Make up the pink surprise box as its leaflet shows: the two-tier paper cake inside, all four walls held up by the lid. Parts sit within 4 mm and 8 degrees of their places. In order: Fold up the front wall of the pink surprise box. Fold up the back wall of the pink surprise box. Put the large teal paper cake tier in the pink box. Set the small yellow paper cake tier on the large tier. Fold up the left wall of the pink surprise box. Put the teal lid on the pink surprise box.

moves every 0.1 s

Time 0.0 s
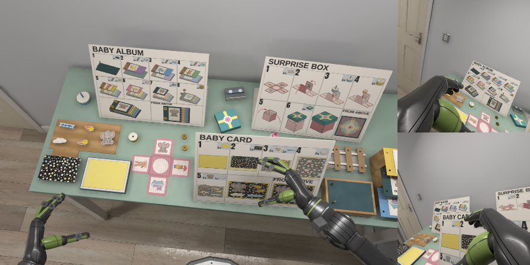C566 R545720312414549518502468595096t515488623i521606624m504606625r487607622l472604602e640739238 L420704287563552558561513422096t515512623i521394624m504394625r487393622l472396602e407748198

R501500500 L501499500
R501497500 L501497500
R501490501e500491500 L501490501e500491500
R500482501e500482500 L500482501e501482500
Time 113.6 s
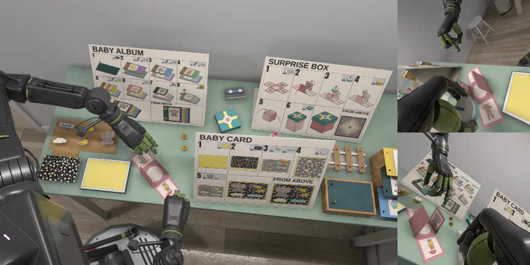C566 R479758309499586551513450586000t521544580i518545623m506544575r490540566l478538559e506726193 L446757357508599510426500567045t518484625i522425626m504424626r487385619l470393601e353694374

L502500495e508481506
L503500495500501500500e502503501
L504500493
L506500490500502499500
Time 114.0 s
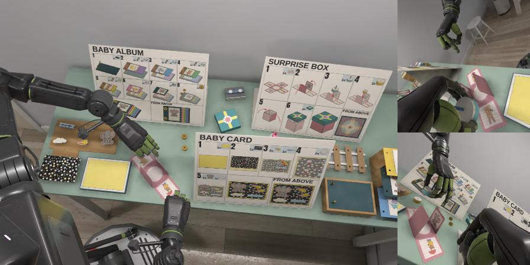C566 R479758309499586551513450585000t521544580i518545623m506544575r490540566l478538559e506726193 L448758355508599509427500568045t518484625i522425626m504424626r487385619l470393601e355694375

L508500487500503499500
L509500486500504500500
L511499486500504500500e513524499
L512498486500504500500e515520500
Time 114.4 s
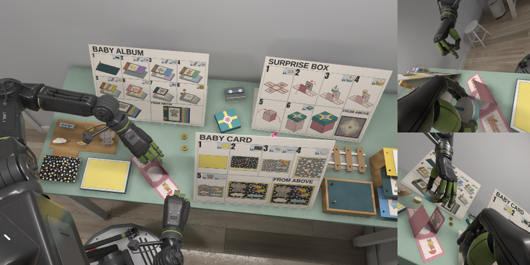C566 R479758309499586551513450585000t521544580i518545623m506544575r490540566l478538559e506726193 L452758350509599508430500572045t518484625i522425626m504424626r487385619l470393601e359706374

L511497486500505500500e516519499
L511497486500505500500e516518499
L511497487500504500500e516515500
L509496488500504500500
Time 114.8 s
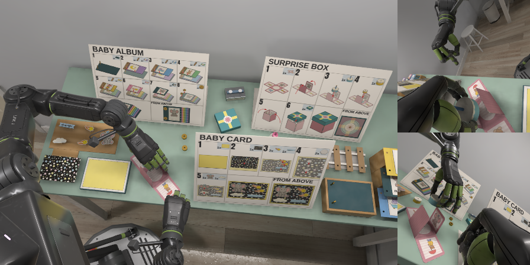C566 R479758309499586551513450586000t521544580i518545623m506544575r490540566l478538559e506726193 L457757344509599508435500576045t518484625i522425626m504424626r487385619l470393601e366714374

L508496489500504499500
L507496491500503499500
L505497493500503500500
L503498494
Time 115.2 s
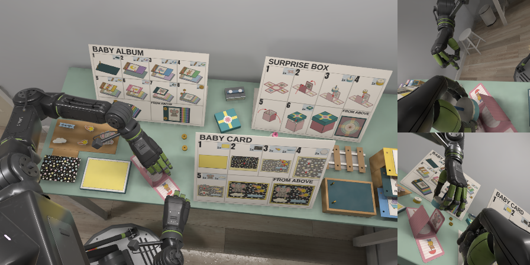C566 R479758309499586551513450585000t521544580i518545623m506544575r490540566l478538559e506726193 L460756341510599507439500579045t518484625i522425626m504424626r487385619l470393601e371718373

L502498496
hold
hold
hold
L497507501
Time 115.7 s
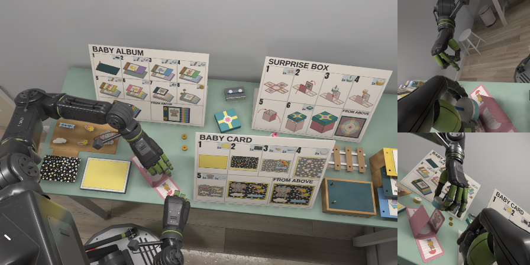C566 R479758309499586551513450585000t521544580i518545623m506544575r490540566l478538559e506726193 L460757340510599507439501579045t518484625i522425626m504424626r487385619l470393601e372719373

L495516502
L496521501
L499522500
L500523499
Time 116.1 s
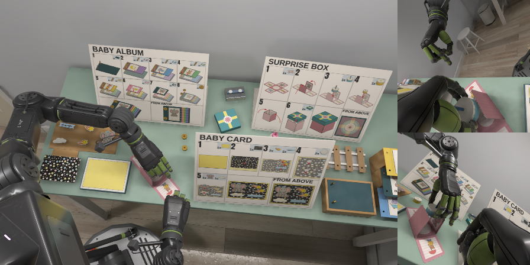C566 R479758309499586551513450585000t521544580i518545623m506544575r490540566l478538559e506726193 L459766341510599507439500580045t518484625i522425626m504424626r487385619l470393601e369720372

L500524498
L499524498
L498522498
L499518498
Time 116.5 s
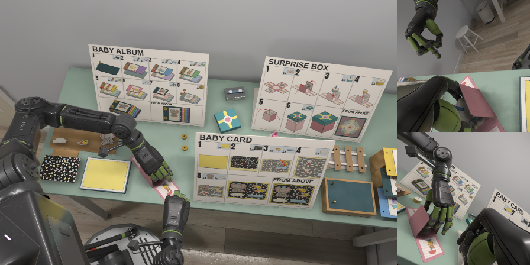C566 R479758309499586551513450585000t521544580i518545623m506544575r490540566l478538559e506726193 L459777341509599507439500580045t518484625i522425626m504424626r487385619l470393601e369724369

L499515497
L499510498
L499506499
L500502499
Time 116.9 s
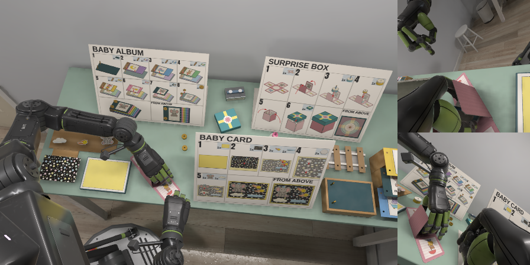C566 R479758309499586551513450585000t521544580i518545623m506544575r490540566l478538559e506726193 L459782341510599507439500580045t518484625i522425626m504424626r487385619l470393601e369726368

hold
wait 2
Lt498506500i500489500m500491500l499497498
Lt497510500m500490501
L499499499t497513500i499489500m501489501l499497498
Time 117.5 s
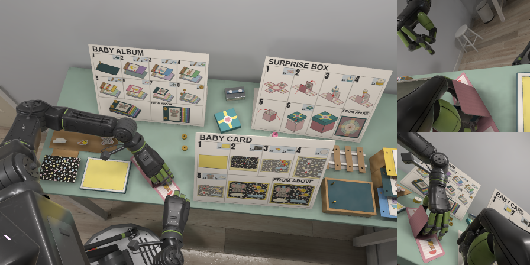C566 R479758309499586551513450585000t521544580i518545623m506544575r490540566l478538559e506726193 L459782341510599507439500580055t516488625i522418626m504418626r487385619l469391600e369726368

Lt499508500i500490499m500491500l499497498
Lt500502499i500495499m500495498l499497498
Li500498499m499498498l499497498
Lt500500499l499497497
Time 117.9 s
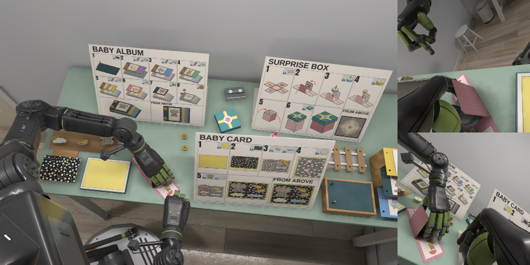C566 R479758309499586551513450585000t521544580i518545623m506544575r490540566l478538559e506726193 L459782341510599507439500580070t515495624i522410625m504410625r487385619l468388597e369726368

Lm500501500
Ll499497498
hold
hold
L500490499
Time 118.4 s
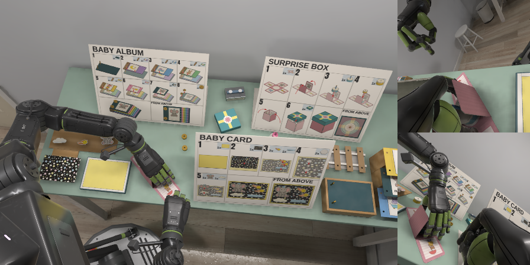C566 R479758309499586551513450585000t521544580i518545623m506544575r490540566l478538559e506726193 L459781341509599507439500580070t515495624i522410625m504411625r487385619l467385595e369726368

L500479499
L499469499l501501501
L499463499
L499462499
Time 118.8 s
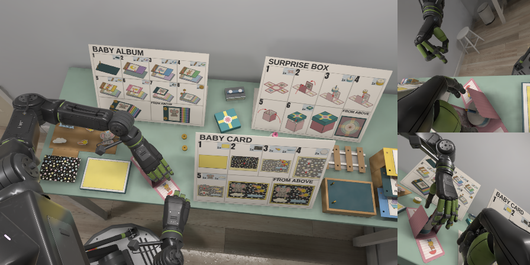C566 R479758309499586551513450585000t521544580i518545623m506544575r490540566l478538559e506726193 L459767341510599507439500580070t515495624i522410625m504411625r487385619l467386595e368721371

L500467499
L500480499
hold
hold
hold
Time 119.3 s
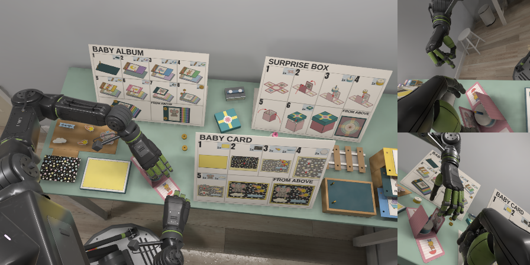C566 R479758309499586551513450585000t521544580i518545623m506544575r490540566l478538559e506726193 L459761341510599507439500579070t515495624i522410625m504411625r487385619l468386595e369718373

Lt500501500i500499500
Lt500504500i500495501m500497500r500509503l500501501
Lt500510500i501490500m501491500r500542501l502521510
Lt500514499i502489500m502486500r502569476l508556505
Lt500513499i502490499m502486500r503562449l511571477
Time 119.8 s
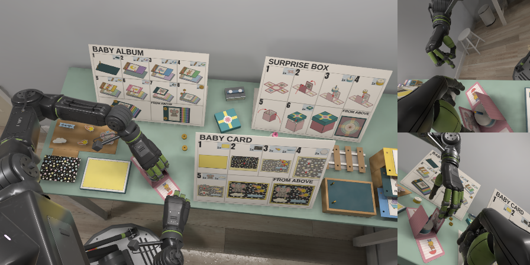C566 R479758309499586551513450585000t521544580i518545623m506544575r490540566l478538559e506726193 L459761341510599507439500579093t515507624i523399625m505400626r488443610l473425606e369718373

Li501493499r503533451l508552456
hold
Ll501502481
Lr500500495l501500495
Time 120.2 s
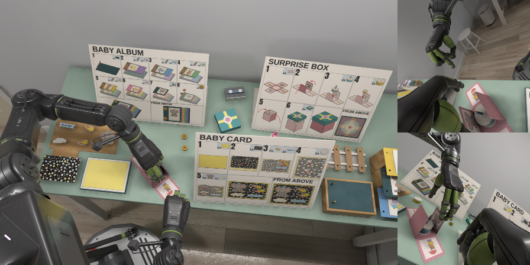C566 R479758309499586551513450585000t521544580i518545623m506544575r490540566l478538559e506726193 L459761341510599507439500579096t515512623i524394624m506394625r490460570l479462562e369718373

Ll501499497
L499495500501502500500t500487501i500511501m500508500
L497485503501505499500t500484501i500515501m500512500
L493478509501509498500t500485501i500514501m500512500
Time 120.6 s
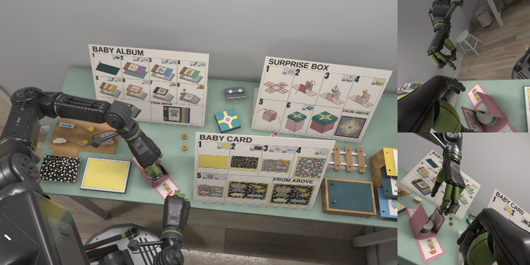C566 R479758309499586551513450585000t521544580i518545623m506544575r490540566l478538559e506726193 L458757342511599507444500583080t515499624i523407625m506403625r490460566l479461560e369717374

L487482519501513498500t500488500i500512500m500512500
L482490527501516498500t500493500i500512500m500512500
L479496531500518497500t500493500m500512500
L479500532500518497500t500495500m500505500
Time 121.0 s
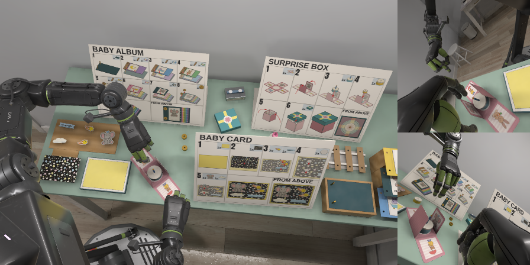C566 R479758309499586551513450585000t521544580i518545623m506544575r490540566l478538559e506726193 L450753354517599504466502594057t515490624i523419625m506417625r490460566l479461560e364708376

L479503532501518497500t500499500i500501500
L479506532502518497500t500490499i500505499m500504499r500499499l500500499
L480508531502518497500t500499500i500501500m500501500r500499500l500500499
L481510530501518497500i500499500m500502500l500501500
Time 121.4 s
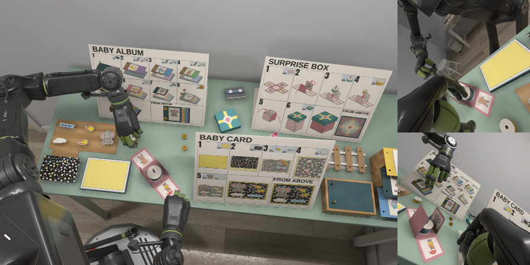C566 R479758309499586551513450585000t521544580i518545623m506544575r490540566l478538559e506726192 L441756369522598501492501600049t515484624i523422625m506419625r490459566l479461559e361704376

L482514528501519497500l500500501
L485519523501517497500
L491523513502512498500
L496522505502507499500r500501500
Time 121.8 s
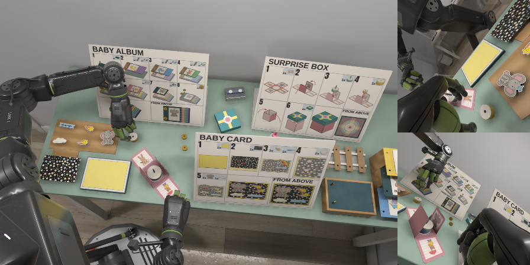C566 R479758309499586551513450586000t521544580i518545623m506544575r490540566l478538559e506726192 L436765377526597496514500599052t515487624i523420625m506420625r490459566l479461560e363709375

L499511500501503500500
hold
hold
L499511498
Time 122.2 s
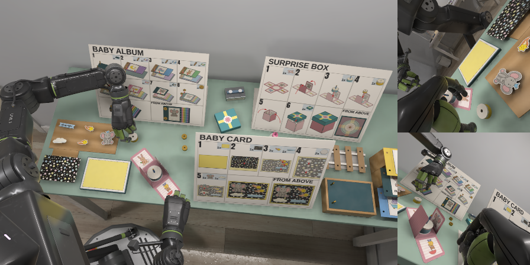C566 R479758309499586551513450585000t521544580i518545623m506544575r490540566l478538559e506726192 L436767377526597496516500599052t515487624i523420625m506420625r490460566l479461560e364711375

L499523498
L499529498
L499527498
L499522497
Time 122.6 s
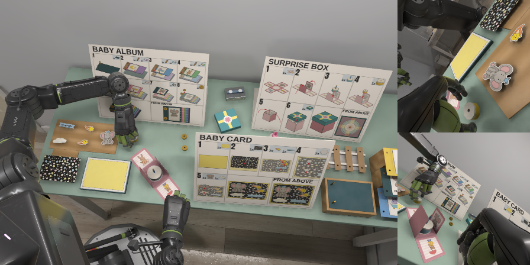C566 R479758309499586551513450586000t521544580i518545623m506544575r490540566l478538559e506726192 L436779377525597496516500599052t515487624i523420625m506420625r490460566l479461560e366716373

L499515498
L500507498
L500501499
hold
hold
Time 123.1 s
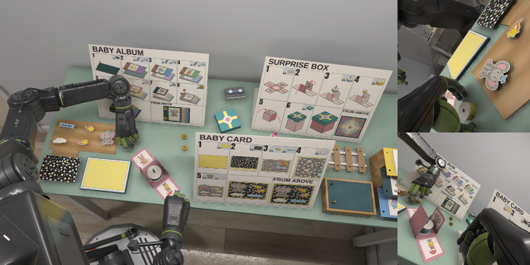C566 R479758309499586551513450585000t521544580i518545623m506544575r490540566l478538559e506726193 L436782377525597496516500599052t515487624i523420625m506420625r490460566l479461560e367718372

Lt500495500i500505500m500505500
hold
Lt500495500m500505500
Lt500496500m500505500
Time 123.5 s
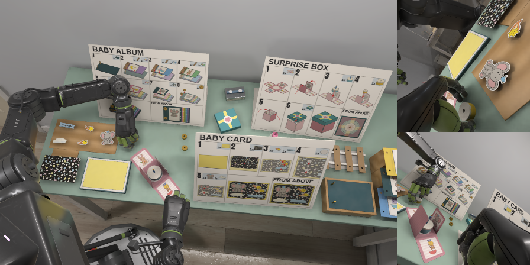C566 R479758309499586551513450585000t521544580i518545623m506544575r490540566l478538559e506726193 L436782377525597496516500599044t515482624i523421625m506425625r490460566l479461560e367718372

Lt500496500m500505500
Lt500496500i501500500m500505500
Lt500496500m500505500
Lt500496500m500505500
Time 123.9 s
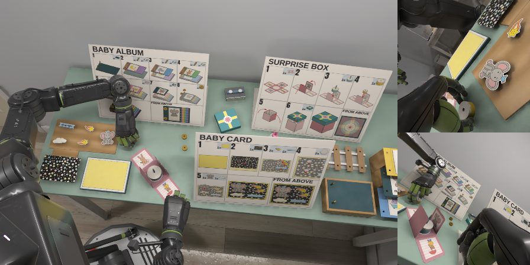C566 R479758309499586551513450585000t521544580i518545623m506544575r490540566l478538559e506726193 L436782377525597496516500599037t515478624i524420625m506431625r490460566l479461560e367718372

Lt500496500m500505500
Lt500500499m500501500
Lt500496499i500503500m500502499r500500499l500500499
Lt500491498i499505500m500504498r500500497l500500497
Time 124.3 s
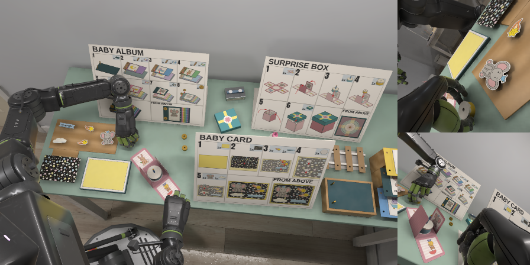C566 R479758309499586551513450585000t521544580i518545623m506544575r490540566l478538559e506726193 L436782377525597496516500599036t515477624i524420625m506432625r490460566l479461560e367718372

Lt500489498i499506500m500505498l501500497
Lr500500497
L500495500i500506500m500507498r500500497l501499497
L500485500501499500500m500508497e495488504
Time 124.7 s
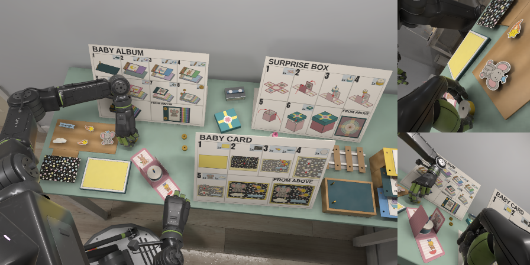C566 R479758309499586551513450586000t521544580i518545623m506544575r490540566l478538559e506726193 L436781377525597496515500599030t516474624i523426625m506431626r490460562l479460556e367718372

L500471499501494500500t499493499m500508498r500500497
L500459498500488500500t499497500i500498500m500506498r500500497l500500498
L503452499500485500500t499498500m500505499r500499498
L509449502500483500500t499496499m500505498l500499498
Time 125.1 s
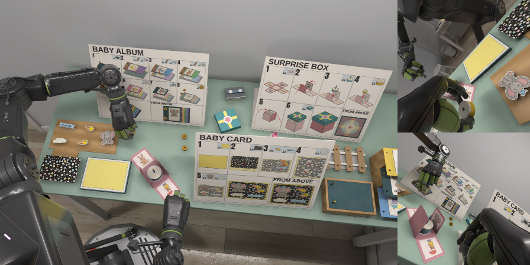C566 R479758309499586551513450585000t521544580i518545623m506544575r490540566l478538559e506726192 L437763377525597502497499600032t516476624i523425625m506432625r490460559l479460554e361706375

L520455505500482500500t499496499m500504499r499498499
L533466509500482500500t499494499m500505499
L539479500500483499500t499496499m500504499
L537490481500483499500t500495499l500500501
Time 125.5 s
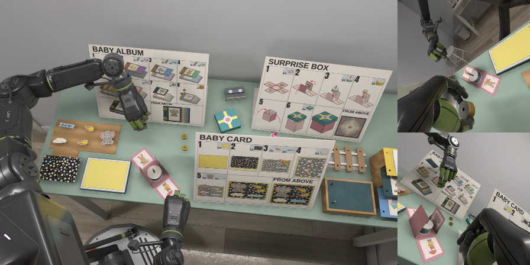C566 R479758309499586551513450586000t521544580i518545623m506544575r490540566l478538559e506726192 L451750378525597508470499595032t515476624i523425625m506432626r490458558l479459553e365706376

L528496462500482500500t500494499i500501500m500505498
L515498451501482500500t500493499m500506498l500500499
L506500445500482500500t500492498i500502500r500499499
L502501443500482499500t500491498i500502500m500507498r500499498
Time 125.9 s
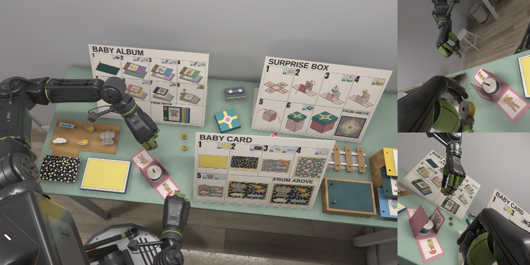C566 R479758309499586551513450585000t521544580i518545623m506544575r490540566l478538559e506726192 L458750358521597515445499584031t515475624i523426625m506432626r490458558l478459552e364707376

L501506446500482499500t500490498i500502500
L500512452499483500500m500508497l500499499
L501517465499487499500t500490498i500502500m499509497
L500519481499492499500t500490498m499510497r500499499
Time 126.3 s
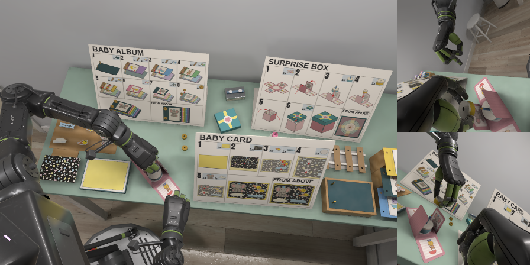C566 R479758309499586551513450585000t521544580i518545623m506544575r490540566l478538559e506726193 L459757341518596519428499570029t516474624i523428625m506432626r490457556l478458551e364712374

L499515493t500492498m499509497
L499507498500499500500t499496499i500498500m500507498
Lt498497499i500497500r500501501l501501501
Lr500501502l501501502
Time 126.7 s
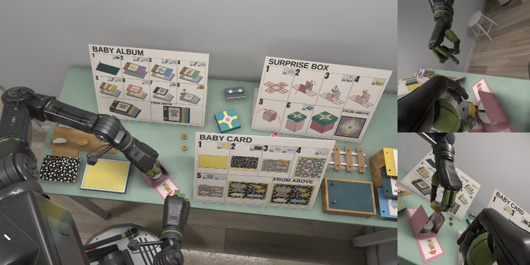C566 R479758309499586551513450585000t521544580i518545623m506544575r490540566l478538559e506726193 L459760340518597519427500568031t516476624i523427625m506433626r490457557l478458551e363715373

Lt499495499m500505498
L500502499r500501502l501501502
L501508499
L502512500
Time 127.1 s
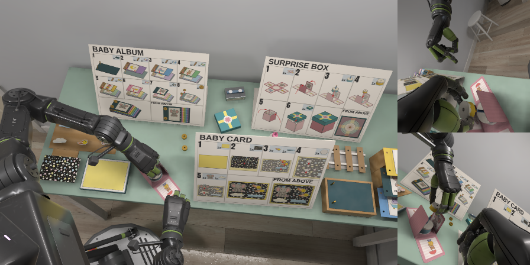C566 R479758309499586551513450585000t521544580i518545623m506544575r490540566l478538559e506726193 L459763340518597519427500568032t515476624i523426625m506433625r490459559l479460554e363716372

L502511500
L500508499
L499506499
L500505499
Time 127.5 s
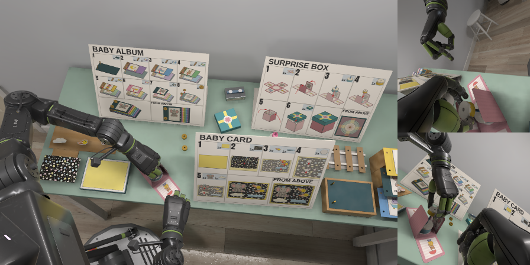C566 R479758309499586551513450585000t521544580i518545623m506544575r490540566l478538559e506726193 L459767341517597519427499568032t515476624i523426625m506433625r490459559l479460554e363718371

L500504499
L500504499
L500505499
L499504498
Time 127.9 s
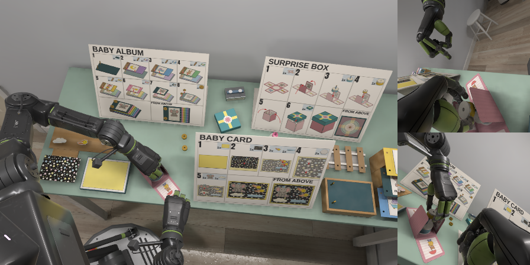C566 R479758309499586551513450585000t521544580i518545623m506544575r490540566l478538559e506726193 L460769341518597519427500568032t515476624i523426625m506433625r490459559l479460554e364719370

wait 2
L500499499
hold
L500502499
L499506499
